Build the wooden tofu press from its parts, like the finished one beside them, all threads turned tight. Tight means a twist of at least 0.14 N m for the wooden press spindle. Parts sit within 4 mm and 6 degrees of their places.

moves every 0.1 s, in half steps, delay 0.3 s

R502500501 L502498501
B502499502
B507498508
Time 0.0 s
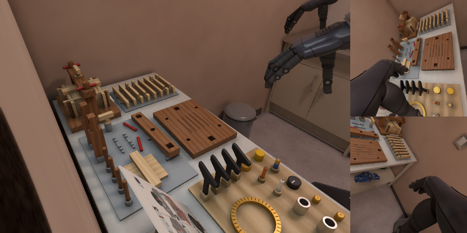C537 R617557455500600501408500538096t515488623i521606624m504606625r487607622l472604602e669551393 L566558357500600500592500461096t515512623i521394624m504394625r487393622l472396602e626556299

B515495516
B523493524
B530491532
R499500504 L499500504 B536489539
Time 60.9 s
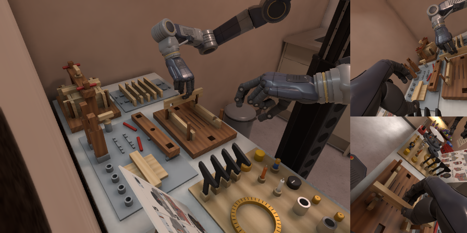C537 R507608429498600501558502418007t515537624i523559625m506558625r490542556l478542550e535581503 L544574357457588520580547462046t515484624i524422625m506422625r490460566l478461560e652581328

R502544502e510512503
R502532502
R504518502
R502506502
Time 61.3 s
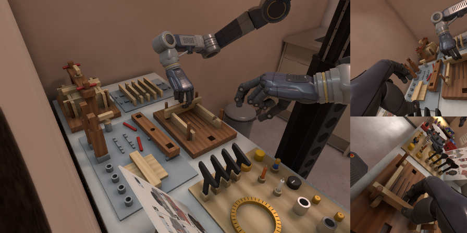C537 R507619429498600501558502418007t515537625i524559626m506558625r490543556l478542550e538586503 L544574357457588520580547462046t515484624i524422625m506422625r490460566l478461560e652581328

R502502502
hold
hold
Rt501510497i499495498m500495498
R502500502t499500500i500499500m500499500
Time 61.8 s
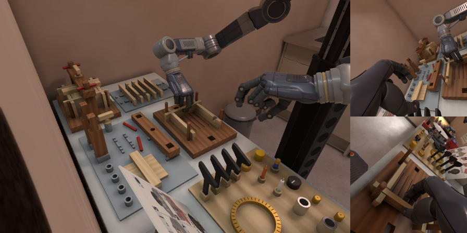C537 R507622429498600500558502418008t515536625i524559626m507559625r490543556l478542550e540587504 L544574357457588520580547462046t515484624i524422625m506422625r490460566l478461560e652581328

Rt500499500i500502500m500501500
R502496502t500498500i500503500m500503500
R500480502500504500500t500497500i500504500m500504500
R498464504500512500500t500491500i500507500m500508500r500499502l500499501
R487460511500524500500i500505500m500506500r500498504l501498505
R472464520502532500500t500495499r500499503l500499504
R457472528502536500500r500499506l501498504
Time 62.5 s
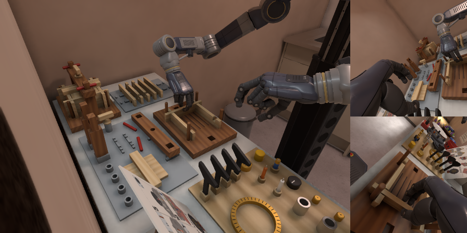C537 R507620429498600501556502417015t515533625i524563626m507563625r490543556l478542551e539587504 L544574357457588520580547462046t515484624i524422625m506422625r490460566l478461560e652581328

R447482536502538500500l501499504
R442492539502536498500r500499505l501499504
R440496539500536500500r500500502l500500502e496486518
R440500539502538500500r500500502l500500502
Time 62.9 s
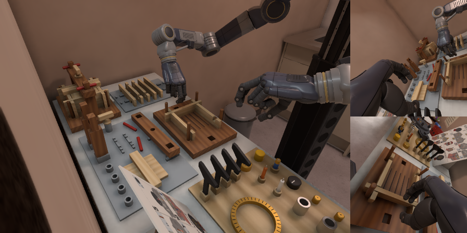C537 R498613435499600503531503405026t515526624i524567626m507568625r490541563l479539557e539585508 L544574357457588520580547462046t515484624i524422625m506422625r490460566l478461560e652581328

R440502539502538500500r500500501l500500501
R441504537502536500500
R442506539502536500500
R442508539502536500500
